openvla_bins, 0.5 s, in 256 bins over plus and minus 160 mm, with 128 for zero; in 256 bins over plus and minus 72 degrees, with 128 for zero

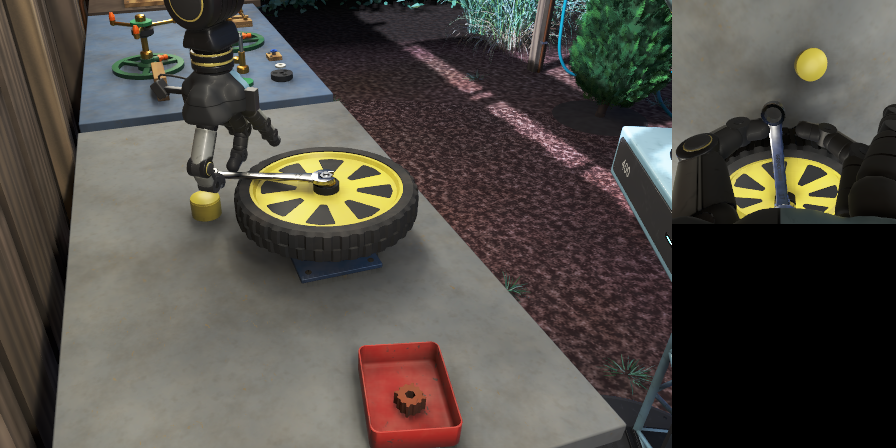R -174 -75 952, 0 83 55, 31 -52 79, 31, tips 0 -29 158, 30 125 157, 0 25 160, -30 125 157. Camera 563, 0 -84 -54

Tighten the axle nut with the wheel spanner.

124 130 109 128 116 120 25 128 128 128 128 128 128 128 128 128 128 128 128
